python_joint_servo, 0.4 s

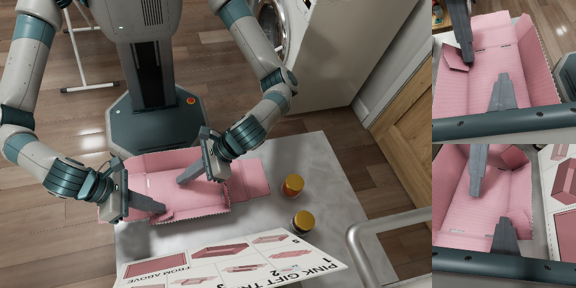R joints 61 25 -47 83 -98 78 -47, 723 -39 24, 13 66 -74, 99 -5 14, 0. L joints 58 25 -45 90 -94 86 -42, 651 34 20, -3 -65 -76, -100 6 -1, 0. Torso joints 545. Base. Camera 1028 -5 804, -51 18 -84, 24 97 6
right.servo_j([1.056, 0.434, -0.819, 1.449, -1.709, 1.358, -0.813])
right.gripper.move(0.000)
left.servo_j([1.005, 0.442, -0.782, 1.575, -1.646, 1.510, -0.740])
left.gripper.move(0.000)
torso.move(0.545)
base.move(0.000, 0.000, 0.000)

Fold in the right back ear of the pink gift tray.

right.servo_j([1.029, 0.535, -0.759, 1.593, -1.644, 1.433, -0.741])
left.servo_j([1.001, 0.439, -0.789, 1.572, -1.651, 1.511, -0.741])
torso.move(0.544)
